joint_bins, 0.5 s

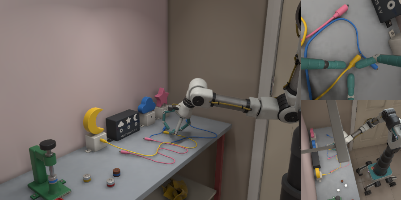R joints 5 27 -20 106 13 -73 90, 583 -296 -1, 51 -3 -86, 38 -89 25, 22, tips 0 -18 167, 15 9 167, -15 9 166. Torso joints 471. Base. Camera 36 719 520, 52 -81 -29, -85 -53 -2

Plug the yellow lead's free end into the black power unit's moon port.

129 127 127 122 129 133 125 33 128 129 129 127 128 129 128 128 129 128 128 128 128
